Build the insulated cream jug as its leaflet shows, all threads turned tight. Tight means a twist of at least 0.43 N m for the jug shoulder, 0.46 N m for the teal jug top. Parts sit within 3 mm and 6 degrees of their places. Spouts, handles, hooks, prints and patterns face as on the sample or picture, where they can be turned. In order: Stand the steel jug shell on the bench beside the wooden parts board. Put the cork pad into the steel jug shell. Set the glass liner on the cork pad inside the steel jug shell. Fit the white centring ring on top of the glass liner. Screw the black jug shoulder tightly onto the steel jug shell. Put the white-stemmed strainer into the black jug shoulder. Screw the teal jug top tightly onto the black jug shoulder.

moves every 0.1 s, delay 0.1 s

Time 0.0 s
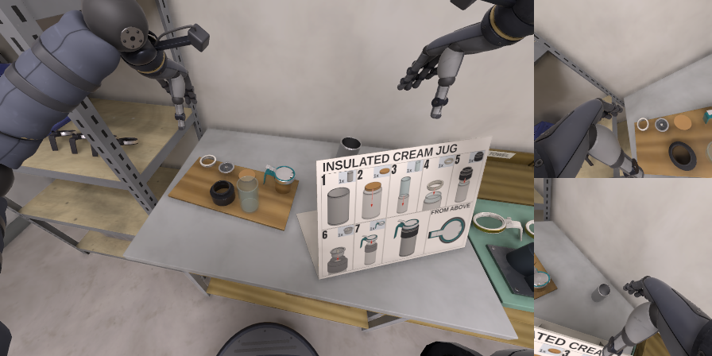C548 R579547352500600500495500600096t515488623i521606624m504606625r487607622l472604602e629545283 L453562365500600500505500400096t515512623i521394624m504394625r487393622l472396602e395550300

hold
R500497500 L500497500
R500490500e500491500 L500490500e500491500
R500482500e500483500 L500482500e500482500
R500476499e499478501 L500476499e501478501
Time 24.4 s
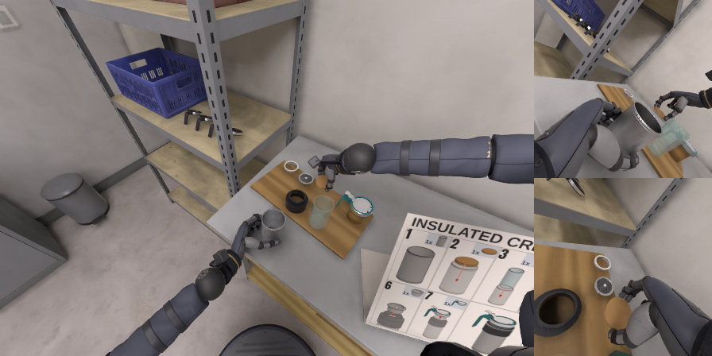C548 R551626367500600500495500600057t515511625i524583626m506583625r490541562l479540556e614544302 L505639327593519530531500405067t515493624i521412626m504411625r488413622l473414609e415627231

R473479477
R469484474
R465491469
R461494467
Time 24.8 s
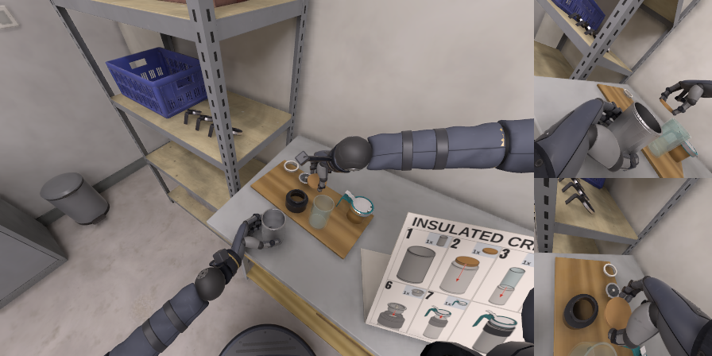C548 R542617359500600500495500600057t515511625i524583626m506583625r490541561l479540556e611539303 L505639327593519530531500405067t515493624i521412626m504411625r488413622l473414609e415627231

R460497465
R459497465
R459497464
R460498465e460497521
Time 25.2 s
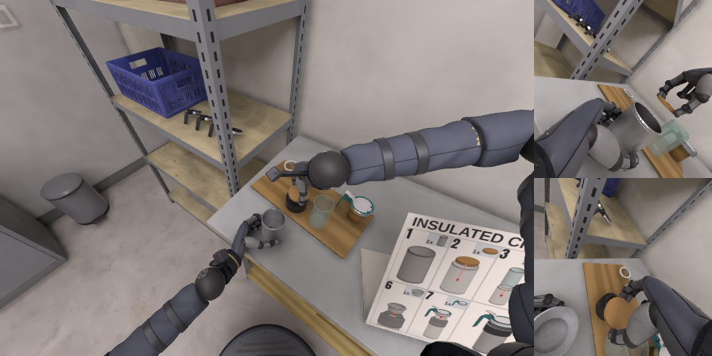C548 R523614343500600500495500600057t515511625i524583626m506583625r490541562l479540556e601538310 L505639327593519530531500405067t515493624i521412626m504411625r488413622l473414609e415627231

R465501469
R471505475
R483510484
R493512494
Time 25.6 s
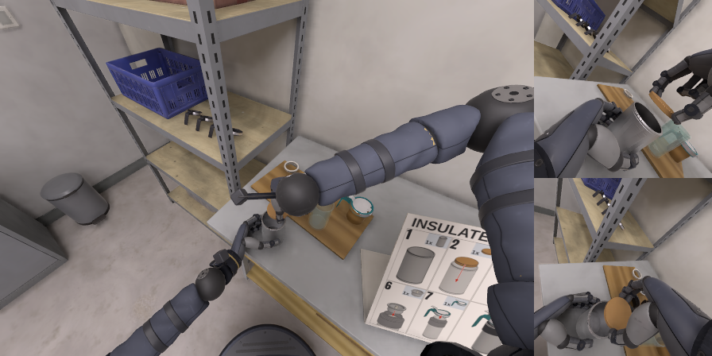C548 R508615330500600500495500600057t515511625i524583626m506583625r490541562l479540556e585539318 L505640327593519530531500405067t515493624i521412626m504411625r487413622l473414609e415627231

R499509499
hold
hold
hold
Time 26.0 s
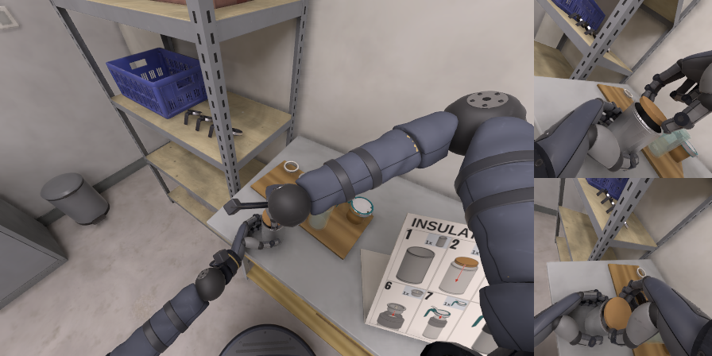C548 R506619328500600500495500600057t515511625i524583626m506583625r490541562l479540556e582542319 L505640327593519530531500405067t515493624i521412626m504411625r487413622l473414609e415627231

R500502500
R500503500
R500503500
hold
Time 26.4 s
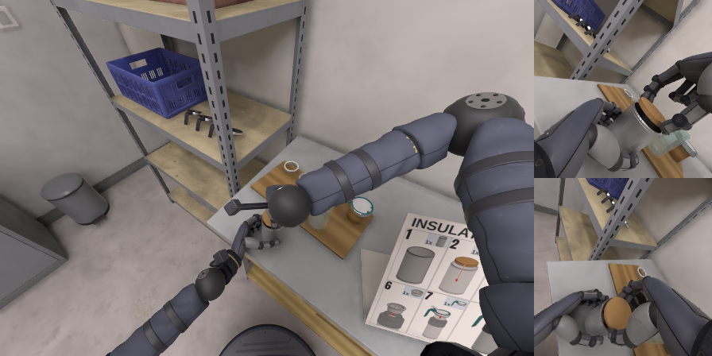C548 R506620328500600500495500600057t515511625i524583626m506583625r490541562l479540556e582542319 L505640327593519530531500405067t515493624i521412626m504411625r487413622l473414609e415627231

hold
hold
R501502500
R502505500
R501506500
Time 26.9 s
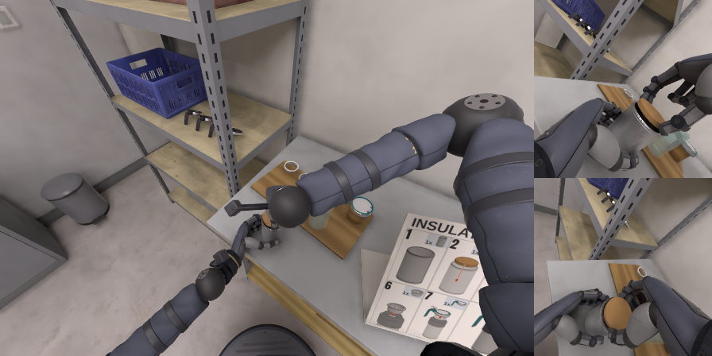C548 R507621328500600500495500600057t515511625i524583626m506583625r490541562l479540556e582543319 L505640327593519530531500405067t515493624i521412626m504411625r487413622l473414609e415627231

R500504500
R500502500
hold
hold
